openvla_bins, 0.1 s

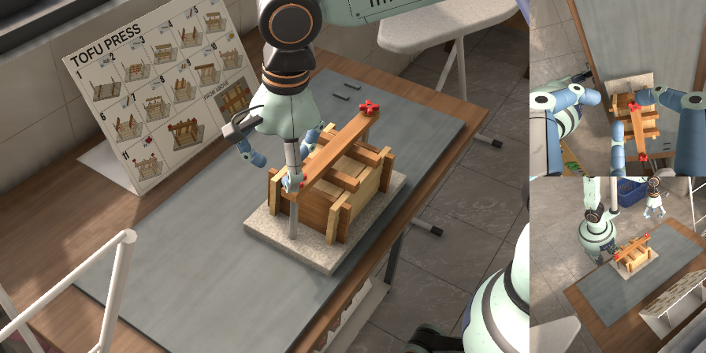R 25 -9 865, -1 74 68, -21 -66 72, 48, tips 0 -32 133, 28 16 132, -28 16 133. Base. Camera 848, 1 -74 -68

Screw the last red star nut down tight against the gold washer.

127 128 127 128 128 128 86 128 128 128 128 128 128 128 128 128 128 128 128
